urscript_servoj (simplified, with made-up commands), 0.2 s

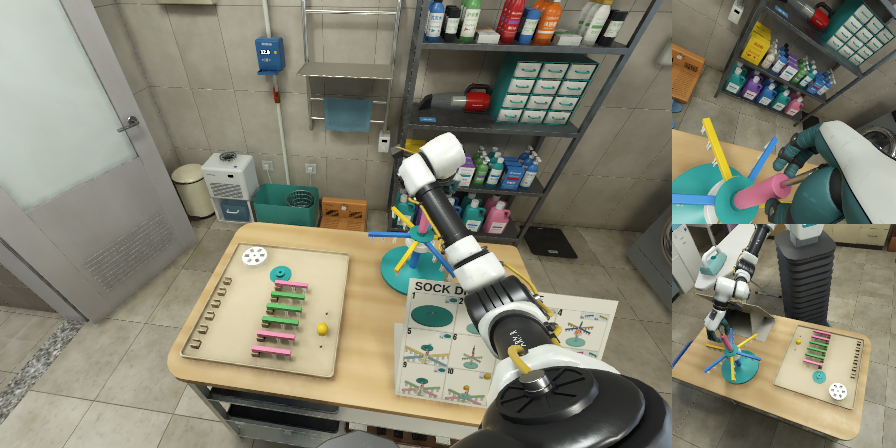R joints 28 42 84 10 -90 49, 485 -585 297, -1 -1 -100, 51 -86 0, 27, tips 14 25 124, 24 68 125, 6 67 125, -10 43 60, -21 39 54. Torso joints 440. Base. Head -30 42. Camera 64 -48 790, 64 -37 -67, -50 -87 0
servoj([0.4804, 0.7359, 1.4655, 0.1782, -1.5650, 0.8470])
rq_move(182)
set_thumb([0.014, 0.025, 0.124])
set_index([0.024, 0.068, 0.125])
set_middle([0.006, 0.067, 0.125])
set_ring([-0.010, 0.043, 0.060])
set_little([-0.021, 0.039, 0.054])
set_torso([0.440])
set_base([0.000, 0.000, 0.0000])
set_head([-0.5244, 0.7313])

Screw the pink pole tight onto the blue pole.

servoj([0.3304, 0.9477, 1.5456, 0.6255, -1.3165, 0.5045])
set_thumb([0.015, 0.025, 0.124])
set_middle([0.006, 0.068, 0.125])
set_ring([-0.010, 0.040, 0.064])
set_little([-0.021, 0.039, 0.057])
set_base([0.000, 0.000, -0.0001])
